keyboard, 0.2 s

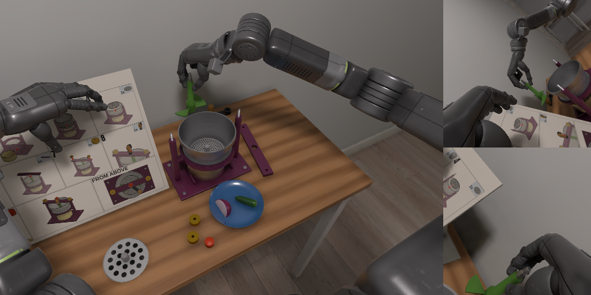R -67 461 629, -21 97 13, -84 -25 49, 7, tips 15 35 124, 24 58 125, 6 56 125, -10 42 56, -22 42 51. L -266 407 413, 18 87 46, -68 45 -58, 96, tips 15 12 123, 21 -106 124, 4 -106 125, -13 -107 122, -28 -104 102. Base. Camera 666, 2 75 67, 100 -2 0

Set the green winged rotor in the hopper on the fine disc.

R> d9 r32 s25 x7
